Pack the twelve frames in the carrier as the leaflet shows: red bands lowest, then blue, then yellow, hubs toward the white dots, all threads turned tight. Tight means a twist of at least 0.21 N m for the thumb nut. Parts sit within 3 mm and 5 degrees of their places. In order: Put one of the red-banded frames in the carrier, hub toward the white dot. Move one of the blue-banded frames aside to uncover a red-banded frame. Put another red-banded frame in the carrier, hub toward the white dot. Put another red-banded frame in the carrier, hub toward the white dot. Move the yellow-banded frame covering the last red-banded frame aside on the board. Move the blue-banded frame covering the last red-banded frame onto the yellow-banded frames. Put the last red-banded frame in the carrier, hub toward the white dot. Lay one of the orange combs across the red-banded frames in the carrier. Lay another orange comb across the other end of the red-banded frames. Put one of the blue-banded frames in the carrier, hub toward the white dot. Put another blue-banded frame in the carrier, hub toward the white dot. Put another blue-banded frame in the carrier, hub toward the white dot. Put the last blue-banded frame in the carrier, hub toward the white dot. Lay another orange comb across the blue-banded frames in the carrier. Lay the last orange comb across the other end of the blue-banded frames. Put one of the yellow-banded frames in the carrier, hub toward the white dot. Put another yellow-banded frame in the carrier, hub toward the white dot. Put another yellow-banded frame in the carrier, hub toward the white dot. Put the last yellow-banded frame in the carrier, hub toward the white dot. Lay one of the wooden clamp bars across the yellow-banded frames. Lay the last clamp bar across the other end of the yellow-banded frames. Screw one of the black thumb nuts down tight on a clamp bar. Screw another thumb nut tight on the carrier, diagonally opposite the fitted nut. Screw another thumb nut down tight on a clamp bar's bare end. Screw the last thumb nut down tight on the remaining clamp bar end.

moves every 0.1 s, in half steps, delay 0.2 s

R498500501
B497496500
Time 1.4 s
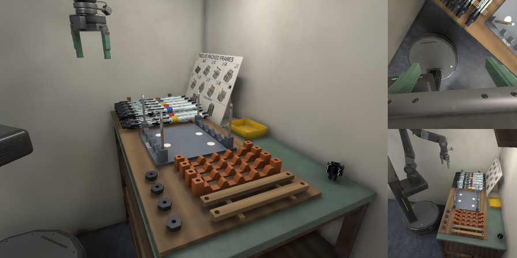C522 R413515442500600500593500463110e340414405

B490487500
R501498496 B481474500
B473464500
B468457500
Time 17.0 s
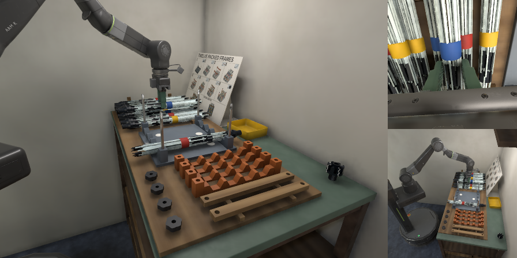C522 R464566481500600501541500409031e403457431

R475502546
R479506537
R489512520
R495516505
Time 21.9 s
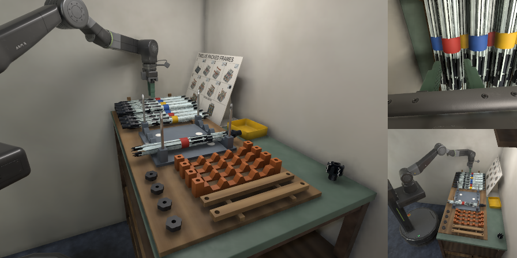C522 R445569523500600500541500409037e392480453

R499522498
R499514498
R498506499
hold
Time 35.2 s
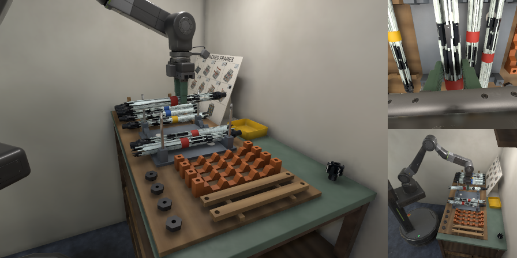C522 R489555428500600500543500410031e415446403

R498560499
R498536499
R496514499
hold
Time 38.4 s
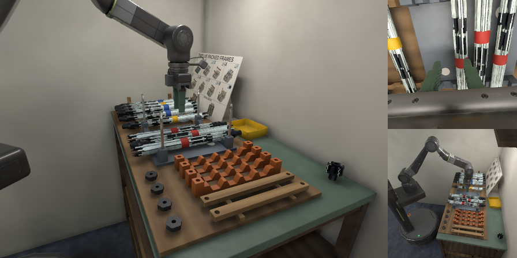C522 R485557437500600500541500409037e413447407

R444498616
R444498618
R444498618
R442500619
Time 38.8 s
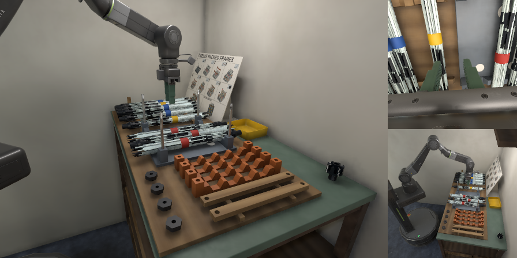C522 R473556462500600499541500409037e406450420

R442498617
R445498612
R449500604
R460516583
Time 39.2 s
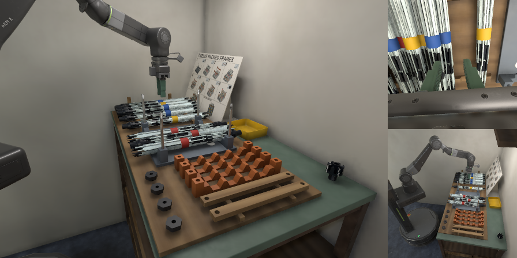C522 R461557487500600499541500409037e399456432

R472530557
R484536527502500499500
R494530508
R498516501
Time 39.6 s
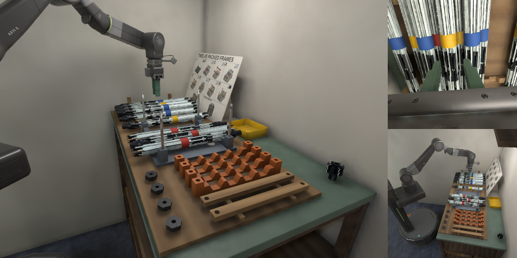C522 R455562501500600499541500409037e397464440

hold
hold
hold
R499510498
R499520498
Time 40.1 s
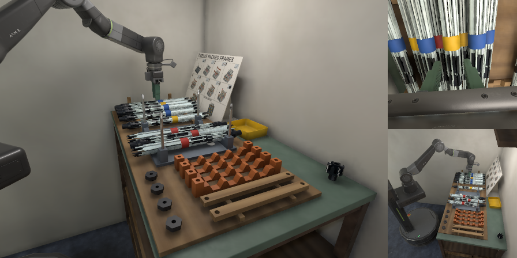C522 R455564501500600500541500409037e397465441

R499530498
R498532499499498498500
R498530499
R498522501
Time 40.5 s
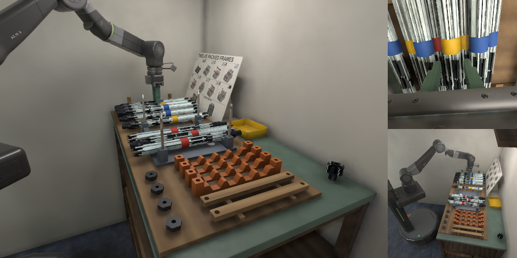C522 R455571501500600500541500409037e398468442

R499514498
R499506498
hold
R498498499500500500463
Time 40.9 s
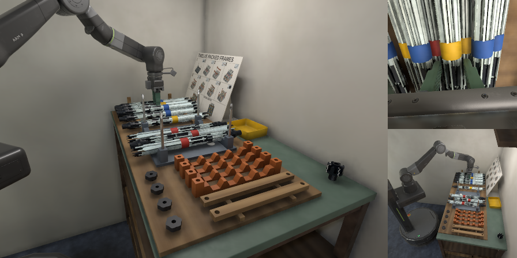C522 R455575501500600500542500409037e399470443

hold
hold
hold
hold
hold
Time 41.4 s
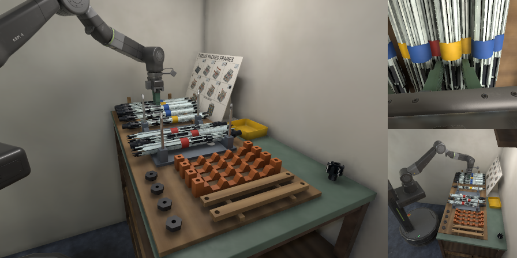C522 R455575501500600500542499409031e398470443

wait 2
R500482500
R500464500
R498448499
R498444494
R507460478
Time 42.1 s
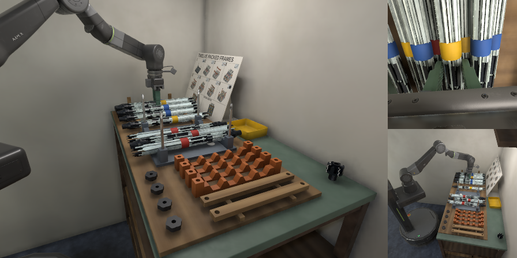C522 R455570501500600500542500409031e398467442

R518484458
R531494430
R540498407500502500500
R539500405
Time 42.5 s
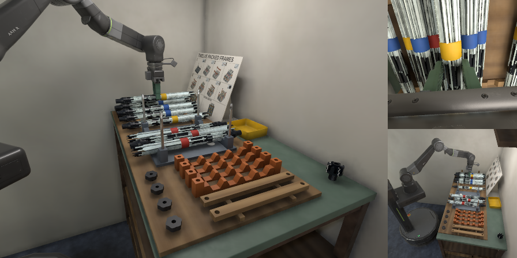C522 R458563495500600500542500409031e399461436

R533506419
R521524447
R509540473
R501540489
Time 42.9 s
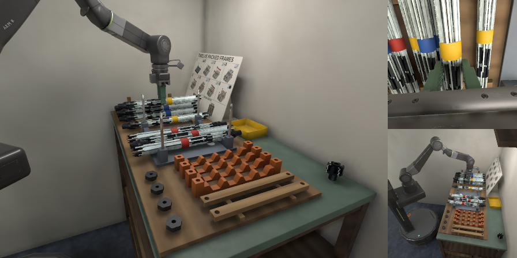C522 R466565476500600500541500409031e404456429

R499528496
R498512499
hold
hold
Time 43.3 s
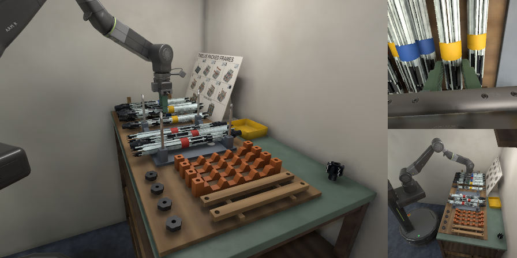C522 R467573474500600499541499409031e406459430

R498508501
R498520501
R498528501
R498526499
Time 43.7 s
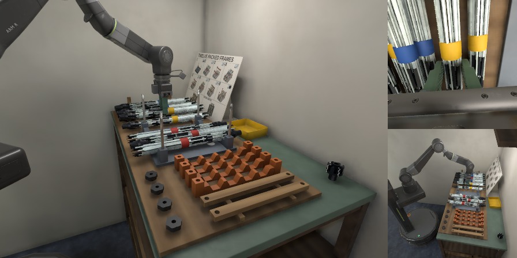C522 R467575474500600500541500409031e407461431

R498518499
R498508499
hold
hold
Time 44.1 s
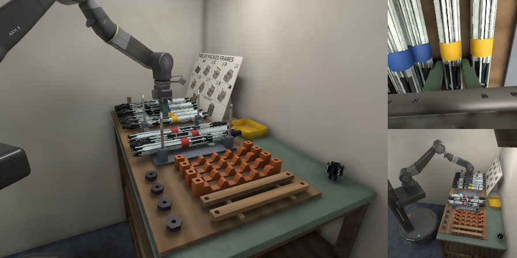C522 R467580474500600500541500409031e408463432

hold
R498500499500500500510
R498500499500500500506
hold
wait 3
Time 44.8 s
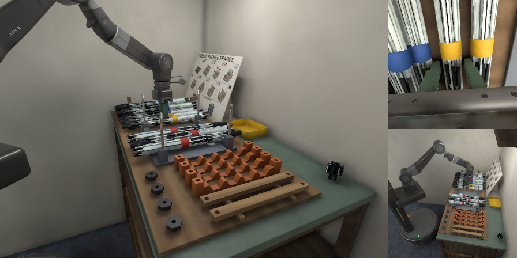C522 R467580474500600500541500409041e408463432

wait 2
R498480501
R498462501
R498436499
R497422503
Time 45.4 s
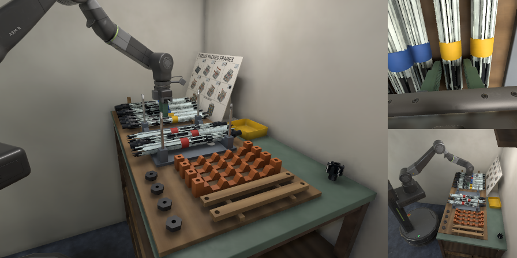C522 R467577475500600500541500409037e407461431

R489436520
R480462540
R466484569
R456494592
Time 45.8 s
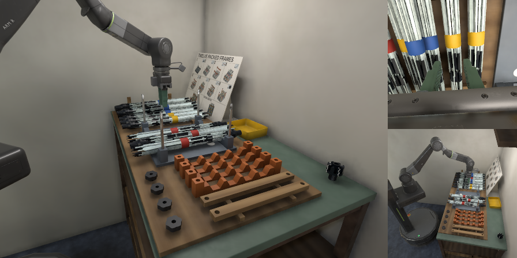C522 R465564477500600500541500409037e403456430

R447498607
R448498609
R456498592
R466498569
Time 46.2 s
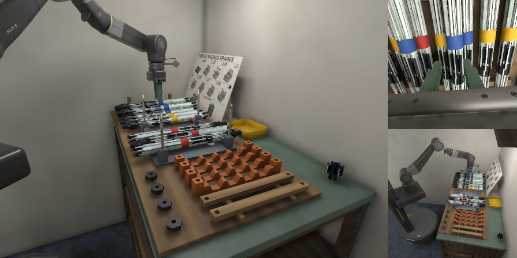C522 R456563498500600499541499409037e397464441

R480498540
R490500517
R497506505
R498510501
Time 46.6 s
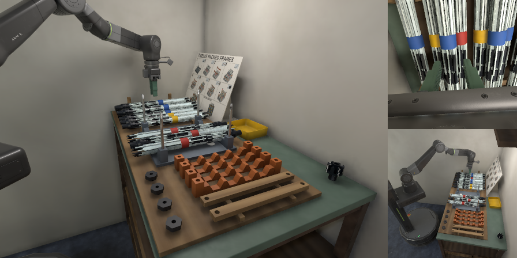C522 R450563512500600499541499409037e394470446

hold
hold
R499498498
hold
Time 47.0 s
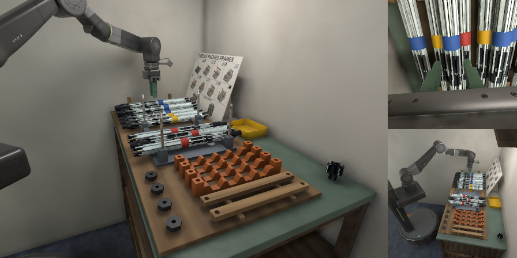C522 R450564512500600499541499409037e394471446

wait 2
R498508499502500499500
R499520498
R499530498
R499532498
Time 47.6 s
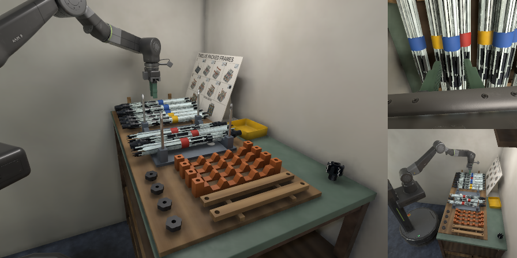C522 R450567512500600500541500409037e395471447

R498530499
R498522499
R498514499
R499506498
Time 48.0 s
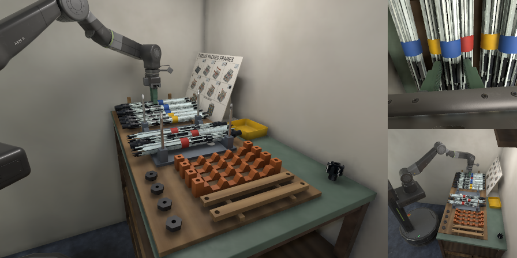C522 R450573512500600500541500409037e395474448

hold
hold
R498498499500500500463
hold
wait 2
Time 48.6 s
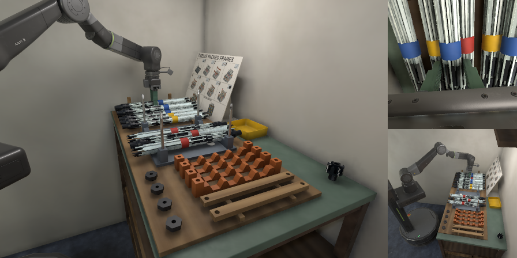C522 R450574512500600500541500409037e395475448

hold
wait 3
R499482498
R499464498
R499448496
